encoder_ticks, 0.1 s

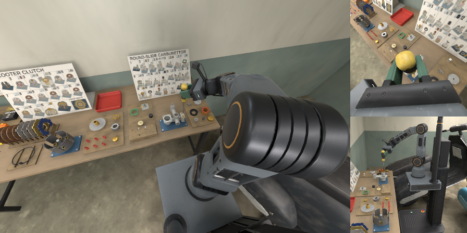R joints 31 -9 132 67 66 -115, 414 -28 259, 56 64 -53, 76 -65 1, 33. Torso joints 459. Base. Head -17 54. Camera 10 145 650, 57 -17 -80, -29 -96 0
2399,1948,3546,2805,2796,734,33,459,0,0,2048,1856,2657

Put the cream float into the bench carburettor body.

2393,2035,3454,2756,2888,692,0,459,0,0,2048,1856,2657
